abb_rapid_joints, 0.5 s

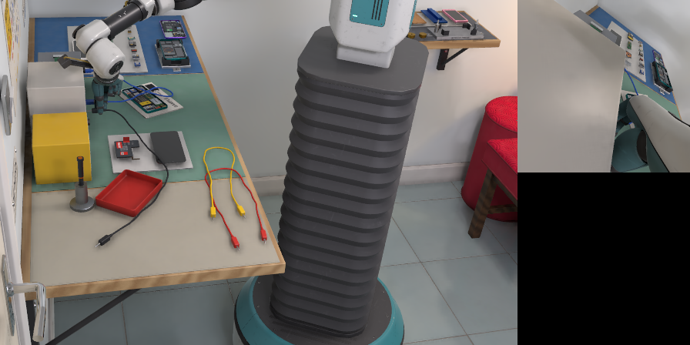R joints -6 72 67 -133 101 -44, 219 -654 59, 3 -6 -100, -91 -41 0, 5, tips 15 36 124, 24 56 125, 5 56 125, -10 42 56, -22 42 51. Torso joints 436. Base. Camera 1749 163 1020, -81 -19 -56, -28 96 8
MoveAbsJ [-6.4,71.8,67.1,-133.2,100.8,-44.3], vmax, fine, tool0;
g_MoveTo 5.0;
Set_thumb [14.7,35.8,124.4];
Set_index [24.3,55.9,125.4];
Set_middle [5.2,55.5,125.0];
Set_ring [-10.4,42.3,56.0];
Set_little [-21.9,41.7,50.7];
Set_torso [435.8];
Set_base [0.0,0.0,0.0];

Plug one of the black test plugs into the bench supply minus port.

MoveAbsJ [-3.2,70.3,64.9,-136.4,101.3,-46.6], vmax, fine, tool0;
g_MoveTo 0.0;
Set_thumb [17.7,60.7,114.0];
Set_index [21.5,44.6,120.5];
Set_middle [5.0,44.9,119.9];
Set_ring [-10.2,42.1,56.2];
Set_little [-21.5,41.7,50.6];
